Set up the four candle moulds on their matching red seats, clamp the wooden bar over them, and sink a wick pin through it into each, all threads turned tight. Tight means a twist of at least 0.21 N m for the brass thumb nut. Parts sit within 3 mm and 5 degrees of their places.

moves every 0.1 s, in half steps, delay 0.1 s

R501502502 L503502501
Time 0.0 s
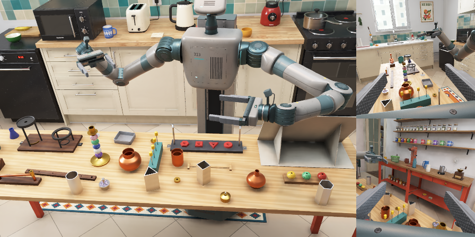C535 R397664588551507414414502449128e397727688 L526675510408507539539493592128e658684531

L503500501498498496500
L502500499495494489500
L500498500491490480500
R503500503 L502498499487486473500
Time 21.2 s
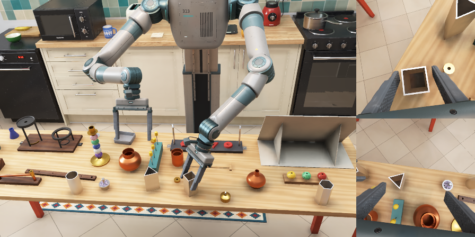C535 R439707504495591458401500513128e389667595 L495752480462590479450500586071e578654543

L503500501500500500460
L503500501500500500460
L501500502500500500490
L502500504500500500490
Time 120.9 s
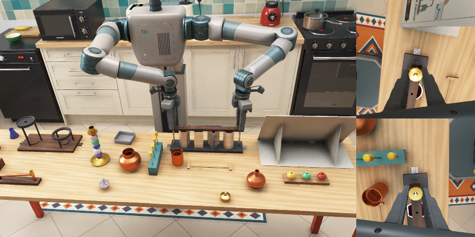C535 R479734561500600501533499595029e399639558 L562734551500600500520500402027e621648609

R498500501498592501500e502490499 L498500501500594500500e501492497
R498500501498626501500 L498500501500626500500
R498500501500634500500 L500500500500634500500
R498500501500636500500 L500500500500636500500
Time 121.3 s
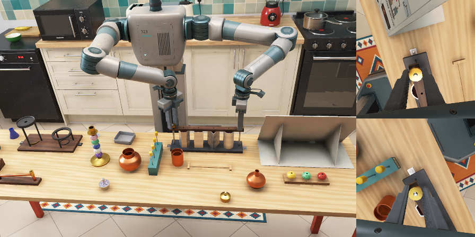C535 R479734561500600501576500565029e399639558 L562734551500600500467500406027e621647609

R498500501500636500500e500492500 L500500500500638500500
R498500501500636500500 L500500500500638500500
R498500501500636500500 L499500498500638500500
R498500501500638500500 L497500499500638500500
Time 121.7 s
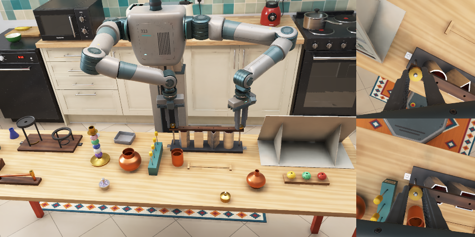C535 R479734561500600500598500478029e399640558 L562734551500600500405500470027e621647609

R498500501500638500500 L497500499500638500500
R498502501500638500500e500496500 L497500499500638500500e502494499
R498502501500636500500 L497500499501638502500
R498502501500636500500 L497500499501638502500
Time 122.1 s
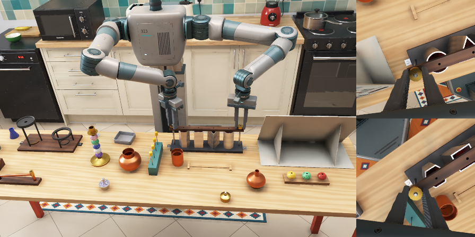C535 R479734561500600500549500413029e399641558 L562734551500600500414500550027e621647609

R498502501500636500500 L497500499501638502500e498494496
R498502501500636500500 L497500499501638502500
R498502501500638500500 L497500499501638502500
R498502501500638500500e498498501 L497500499501638502500
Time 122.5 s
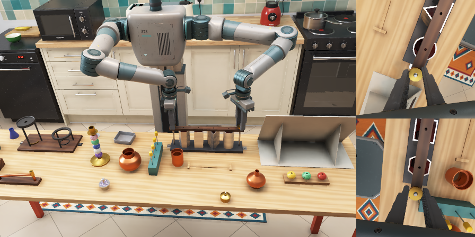C535 R479734560500600500469500405029e399642558 L563734551500600500479500598027e621647608

R498502501500638500500 L496500500501638502500e502492499
R498502501500636500500 L496500500501638502500
R498502501500636500500 L496500500500638500500
R498502501500636500500 L496500502500638500500
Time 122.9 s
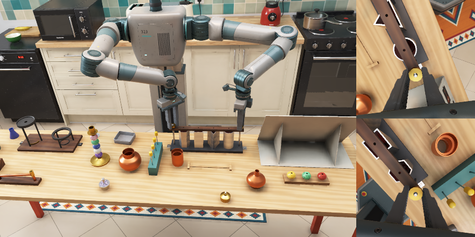C535 R479734560500600500414500450029e399642558 L563734551500600500549500587027e621646608

R498502501500636500500 L496500502500638500500e498494496
R498502501500636500500 L496500502500638500500
R498502501500638500500e500498500 L496500502500638500500
R498502501500638500500 L498500501500636500500
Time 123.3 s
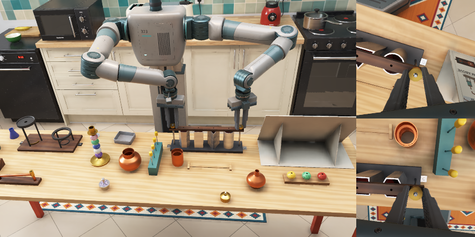C535 R479734560500600500408499539029e398645558 L562734551500600500599500512027e621646608

R498502501500630500500 L498500501500630500500
R498502501500592500500 L498500501500592500500
R498502501500544500510 L498500501500542500511
R498502501500486500500 L498500501500470500500
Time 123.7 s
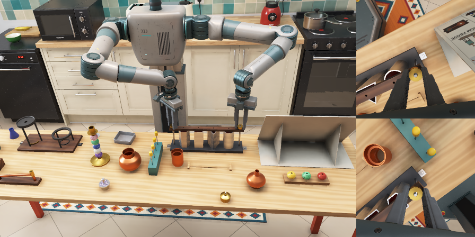C535 R479735560500600500446500584033e398646558 L562734551500600500589500454028e621646608

R498502501500442500500 L498500501500414500500
R499500503500416500500 L499500503500380500500e502494499
R499500503500408500500 L499500503500368500500
R497500503500406500500e506482499 L499500503500364500500
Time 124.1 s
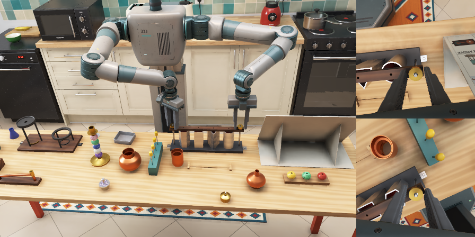C535 R479735560499600500417499555039e398645558 L562734551500600500599500513038e621645608

R497500503499406498500 L497500503500362500500
R499500503499406498500 L499502503500362500500
R499502503500408500500 L499500503500364500500
R498502501500408500500 L498500501500364500500
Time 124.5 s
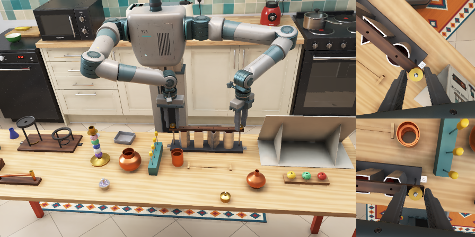C535 R479734560500600500400500509039e398644558 L562734551500600500565500576038e621646608

R499502503500408500500 L498500501500364500500e499498498
R499500503499406498500 L498502501500364500500
R499500503499406498500 L497500503500364500500
R499502503500406500500 L497502503500364500500
